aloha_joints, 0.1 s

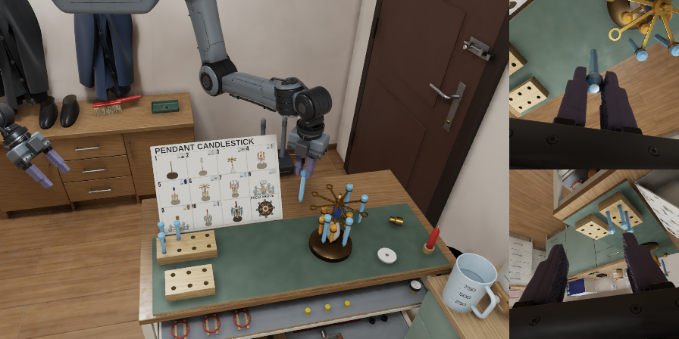R joints 12 55 -52 111 -37 -17 36, 349 -147 299, 21 57 -79, -94 34 0, 60. L joints 10 7 42 93 -6 -105 -70, 387 543 341, 0 -1 -100, 54 84 0, 19. Torso joints 772. Base. Camera 1217 373 1016, -78 3 -63, 3 100 2
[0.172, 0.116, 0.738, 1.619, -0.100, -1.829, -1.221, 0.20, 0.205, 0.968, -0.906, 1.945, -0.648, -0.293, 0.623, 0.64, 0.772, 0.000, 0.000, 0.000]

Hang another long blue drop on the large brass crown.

[0.196, 0.174, 0.767, 1.529, -0.071, -1.793, -1.180, 0.11, 0.205, 0.970, -0.906, 1.945, -0.649, -0.292, 0.624, 0.64, 0.772, 0.000, 0.000, 0.000]
